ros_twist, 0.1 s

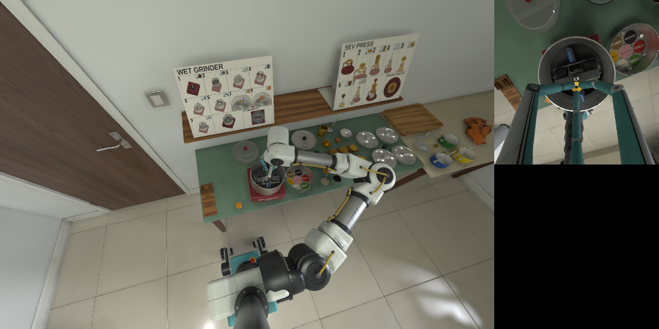R 480 -234 231, 5 0 -100, -80 -60 -4, 11, tips 0 -10 198, 10 6 198, -12 7 198. Base. Camera 118 -26 1014, 48 -12 -87, -25 -97 0

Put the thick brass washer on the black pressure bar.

twist: {linear: {x: 0.024, y: -0.004, z: -0.020}, angular: {x: 0.01, y: 0.10, z: 0.00}}
gripper: {position: 0.000}
thumb: {thumb_x: 0.000, thumb_y: 0.000, thumb_z: 0.000}
index: {index_x: 0.000, index_y: 0.000, index_z: 0.000}
middle: {middle_x: 0.000, middle_y: 0.000, middle_z: 0.000}
cmd_vel: {linear: {x: 0.000, y: 0.000}, angular: {z: 0.00}}
